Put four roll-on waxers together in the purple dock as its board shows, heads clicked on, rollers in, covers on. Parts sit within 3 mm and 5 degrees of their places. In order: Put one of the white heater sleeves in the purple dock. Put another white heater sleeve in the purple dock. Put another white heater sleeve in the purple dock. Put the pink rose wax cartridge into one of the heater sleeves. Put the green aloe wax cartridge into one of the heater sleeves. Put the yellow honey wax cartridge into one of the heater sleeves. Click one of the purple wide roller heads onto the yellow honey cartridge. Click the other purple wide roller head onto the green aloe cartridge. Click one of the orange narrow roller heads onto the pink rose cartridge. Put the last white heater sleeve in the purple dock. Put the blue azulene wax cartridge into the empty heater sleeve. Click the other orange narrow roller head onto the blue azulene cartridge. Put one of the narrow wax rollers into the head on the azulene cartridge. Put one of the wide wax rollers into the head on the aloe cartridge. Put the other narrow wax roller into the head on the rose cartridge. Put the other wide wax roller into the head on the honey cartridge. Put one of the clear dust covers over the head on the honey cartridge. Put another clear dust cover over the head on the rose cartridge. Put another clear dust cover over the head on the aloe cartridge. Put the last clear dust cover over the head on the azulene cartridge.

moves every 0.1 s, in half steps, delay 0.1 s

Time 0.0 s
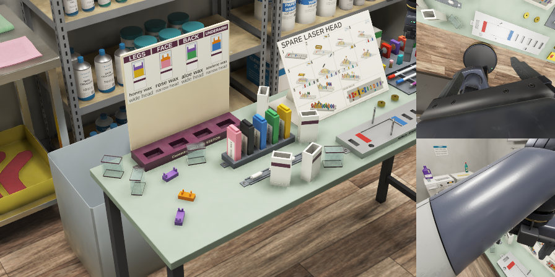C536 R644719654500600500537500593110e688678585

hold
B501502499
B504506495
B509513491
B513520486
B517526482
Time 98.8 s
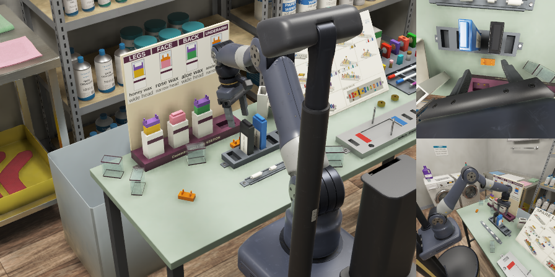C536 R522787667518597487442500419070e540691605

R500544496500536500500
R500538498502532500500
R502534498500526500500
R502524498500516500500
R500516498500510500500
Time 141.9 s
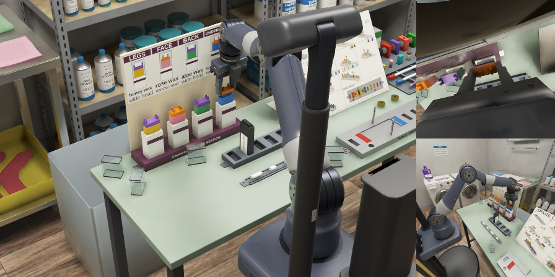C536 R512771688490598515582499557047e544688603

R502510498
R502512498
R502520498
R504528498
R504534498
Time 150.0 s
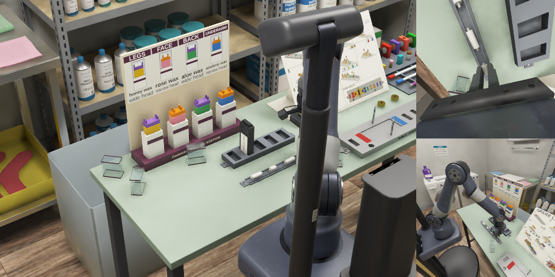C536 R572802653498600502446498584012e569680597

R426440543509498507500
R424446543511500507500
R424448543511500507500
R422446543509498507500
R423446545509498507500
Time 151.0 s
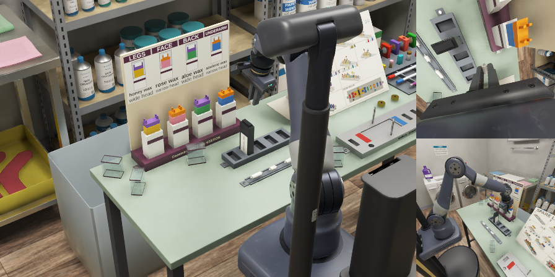C536 R531772676487597519446477581012e555677592

R428458540511498507500
R440470535511500507500
R451486528509500505500
R472502515
R491514505502500502500
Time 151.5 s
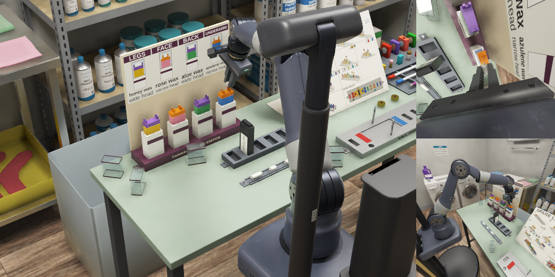C536 R513763687482595527446467578012e549680595

R500512500502500502500
R502506500
hold
hold
R502498498
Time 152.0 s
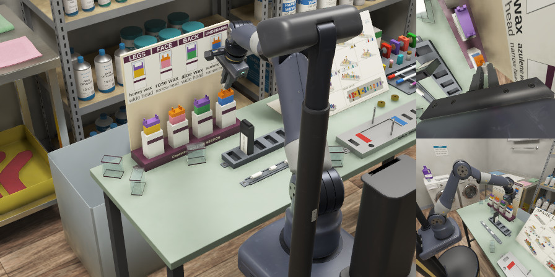C536 R512765688481594528446466577012e548681596

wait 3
R502504498
R504510496
R502510498
R502508498
R502510498
R502510498
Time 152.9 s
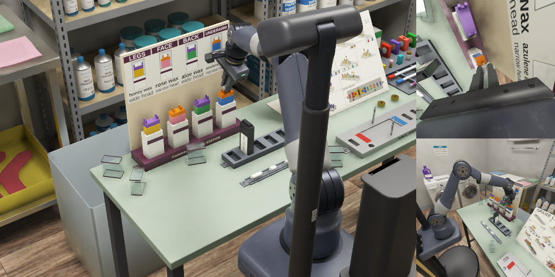C536 R512768687481594528446466577012e548682596

R500510500
R500508498
hold
R502500498
hold
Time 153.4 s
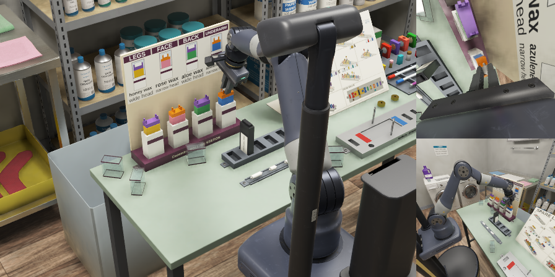C536 R512770687481594528446466577012e547682597

hold
R502500498500500500510
hold
hold
hold
hold
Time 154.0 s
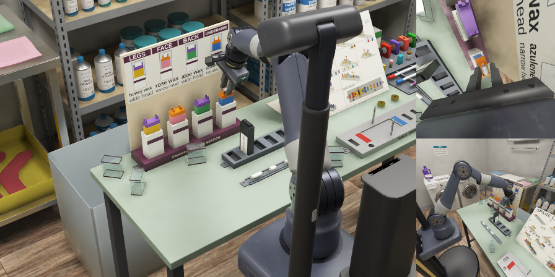C536 R512770687481594528446466577022e548682597

hold
R500484500
R504470498500498500497
R515468486498498498500
R531480472494498497500
R551508452489498493500
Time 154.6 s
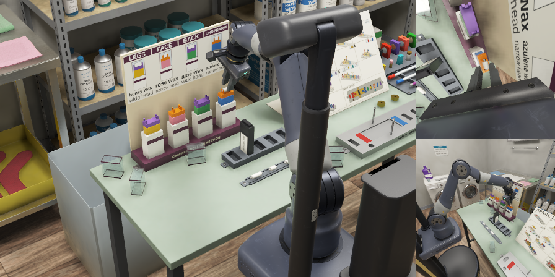C536 R514765685481595527445467577019e549681595

R569532438489498491500
R575546431489496491500
R577550431489498491500
R575554431489498491500
R575554431489498491500
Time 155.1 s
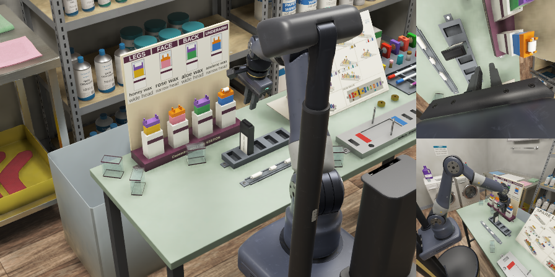C536 R533776668488598517442480579019e555676589

R575552431489498493500
R575552431489496491500
R573554433489496491500
R571556436489498491500
R560556445489498491500
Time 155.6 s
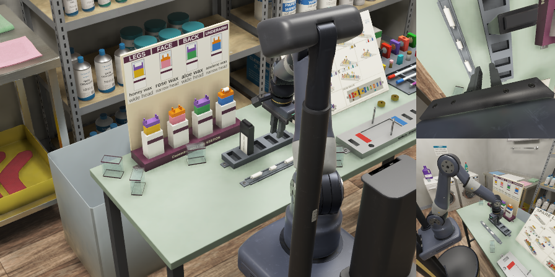C536 R553791650495600506438492578019e561674586

R545554457491498493500
R527542475493498495500
R511528491
R502516498
R500506498
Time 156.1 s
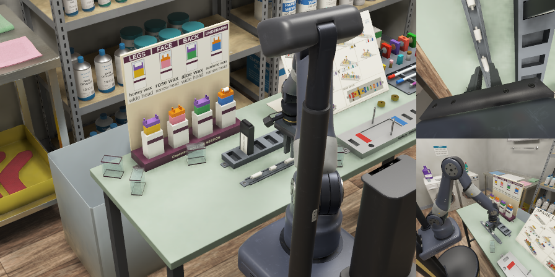C536 R561802642500600500437500577019e563676591

hold
R500500500
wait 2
R502510500
R502522500
R502526500
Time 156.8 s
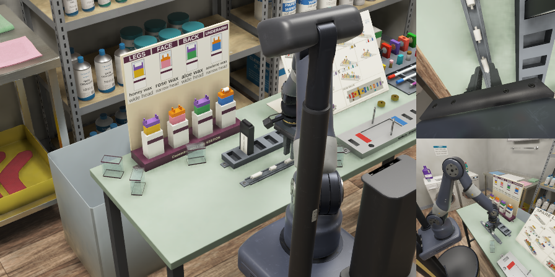C536 R561804642500600500437500577019e563677593

R500520500
R500510498
hold
hold
R500500500500502500489
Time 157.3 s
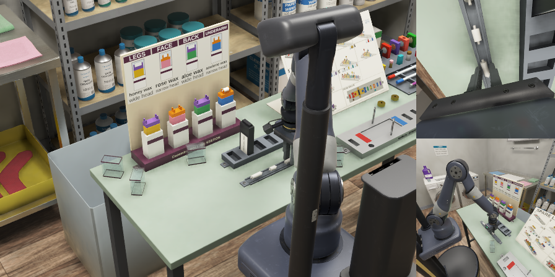C536 R561808642500600500437500577019e563679596

hold
hold
hold
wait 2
R502484500
R500464500502500502500
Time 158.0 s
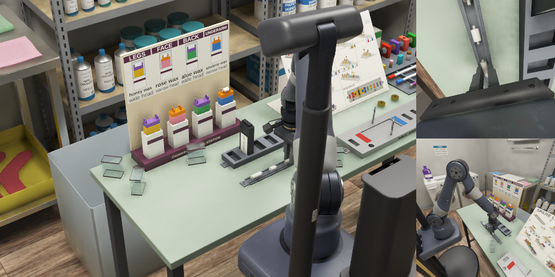C536 R561808642500600500437500578012e563679596

R498438500504500504500
R496414500506500503500
R485402506507502505500
R467406512509502507500
R448416520509502507500
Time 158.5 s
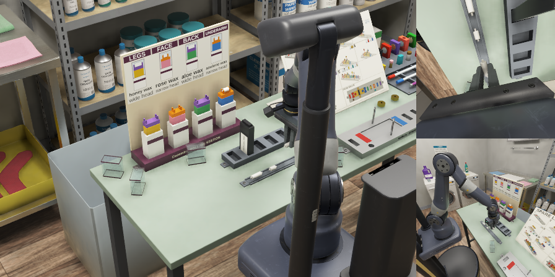C536 R560790643497600505438494578012e564671582

R432428526509502507500
R419446531509502507500
R411460534507502507500
R407466535507502507500
R405470535509502507500
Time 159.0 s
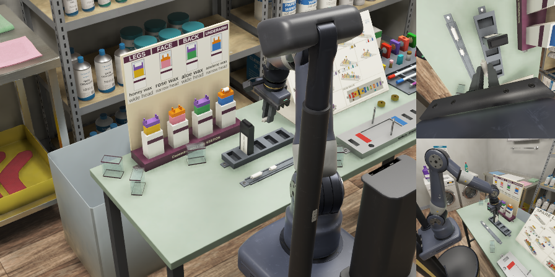C536 R541772650491599513440484579012e559668574

R405470535509502507500
R406470537509502507500
R406472537509502507500
R406474539509502507500
R410482542509502507500
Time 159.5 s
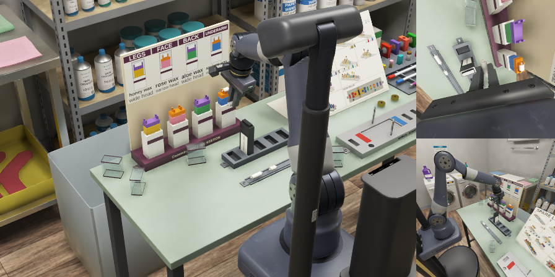C536 R514764660486597521443475578012e551671578

R417490546509502507500
R433502544507502507500
R452510540507500505500
R473512527504500504500
R489512513
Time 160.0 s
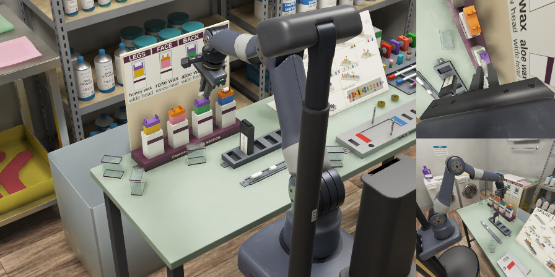C536 R494763672481594527446467577012e542677587

R498508504
R502504500
hold
hold
hold
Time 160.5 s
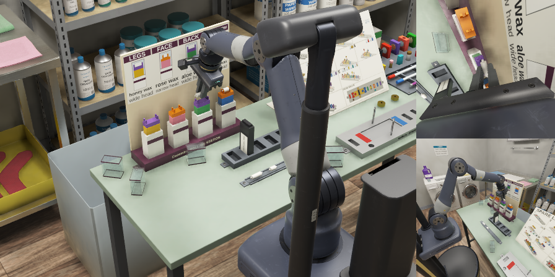C536 R492765674481594528446466577012e541679589

hold
hold
hold
R504498500
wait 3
R502504498502500500500
R502510500
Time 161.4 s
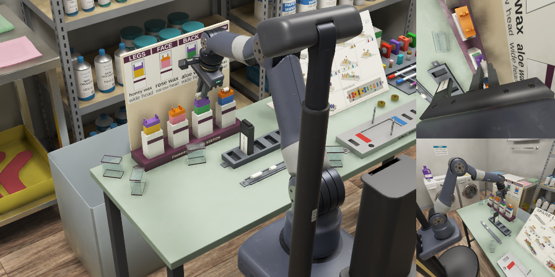C536 R492765674481594528446466577012e541679589

R502512500
R502512500
R502510500
R502508498
R502508498
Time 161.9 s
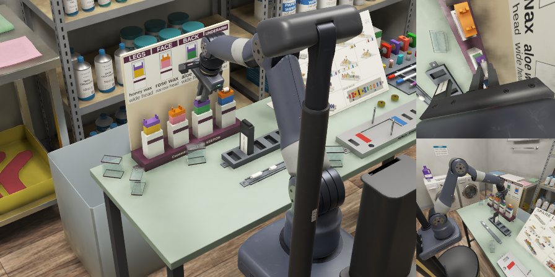C536 R493769674481594529446465577012e540679590

R502506500
R502504500
hold
hold
R502500498500500498510
hold
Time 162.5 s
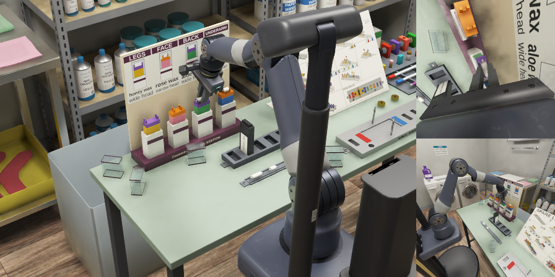C536 R493770674481594529446465577012e540680590

hold
hold
hold
hold
R500488500
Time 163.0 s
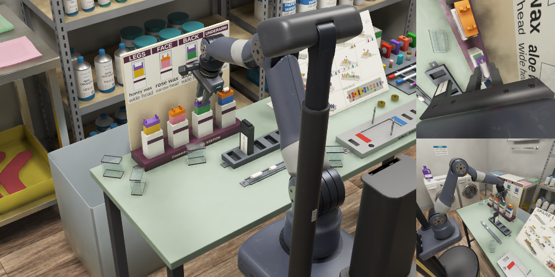C536 R493770674481594529446466577022e540680590

R502476498
R505472493
R512478485498500500497
R530482464496500498500
R548484444494500497500
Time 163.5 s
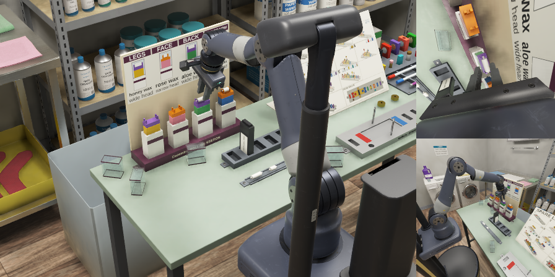C536 R494765672482594528446467577019e542678588

R562492429491500495500
R572500425491500493500
R579510431489500493500
R583518436489500493500
R584528442489500493500
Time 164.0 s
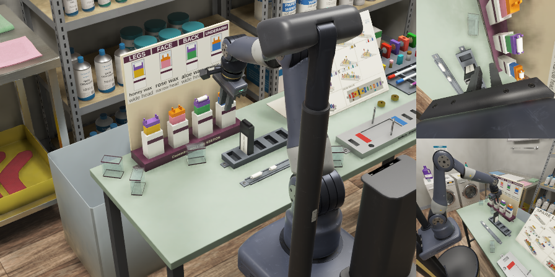C536 R513765654486597520444476579019e551670575

R584534446489500493500
R585538450489500493500
R585542452491500493500
R579552455491500491500
R570562458489500491500
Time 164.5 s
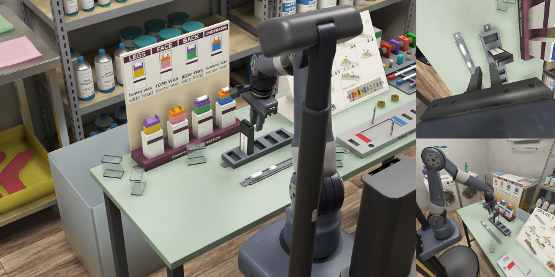C536 R536776639492599511443486581019e558667569

R555576468489500491500
R541584475489500493500
R524580485491500495500
R513568492493500495500
R506548495496500496500
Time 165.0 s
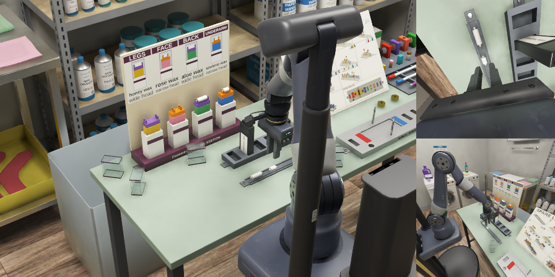C536 R547797633499600502443498582019e558671580

R502530498498500498500
R500514500
R500506500
hold
hold
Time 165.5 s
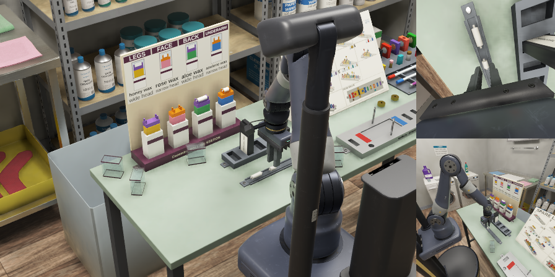C536 R548803632500600500443500582019e557674587

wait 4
R498500500
hold
hold
hold
R502512498
R500522498
R500524498
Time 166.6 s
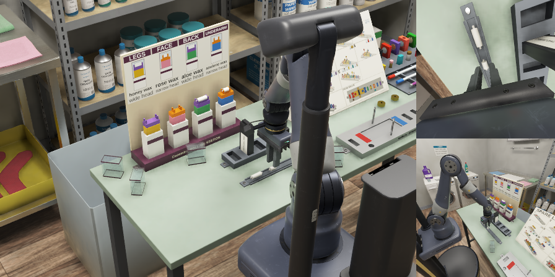C536 R547804632500600500443500582019e556675588

R500520500
R500512500
hold
hold
R500498498500500500488
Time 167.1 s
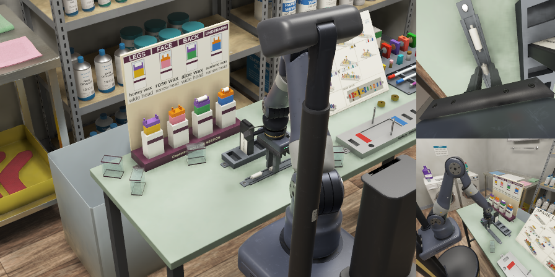C536 R547808632500600500443500582019e556677591

hold
hold
R502500500
hold
hold
hold
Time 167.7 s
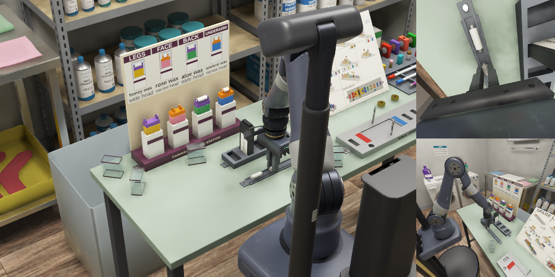C536 R547808632500600500443500582012e556677591

R498486500
R494468501502500502500
R472448505504500504500
R447436510507500505500
R429434512509500505500
R423438515509500505500
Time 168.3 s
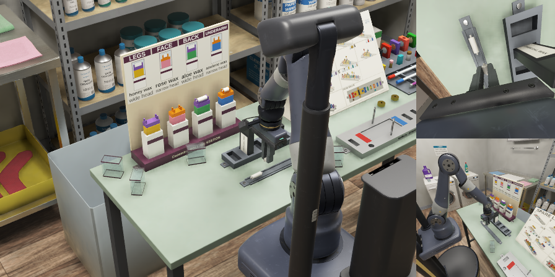C536 R541798634498600503443496582012e555672583

R417440515509500507500
R415442516507500507500
R415442516507500507500
R417442515509500507500
R417442515509500507500
